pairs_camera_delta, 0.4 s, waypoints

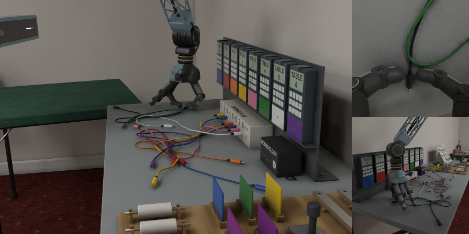R 32 -38 1618, -2 96 29, -93 -13 34, 17, tips 0 -21 158, 30 124 157, 0 19 160, -30 125 157. Base. Camera 411, -3 -96 -27

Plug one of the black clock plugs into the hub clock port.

position x=+1 y=+10 z=+3 rotation rx=+0.2 ry=+0.1 rz=-0.2 grip=-1 thumb thumb_x=+0 thumb_y=+0 thumb_z=+0 index index_x=+0 index_y=+0 index_z=+0 middle middle_x=+0 middle_y=-1 middle_z=+0 ring ring_x=+0 ring_y=+1 ring_z=+0 | base forward=+0 left=+0 turn_left=+0.0
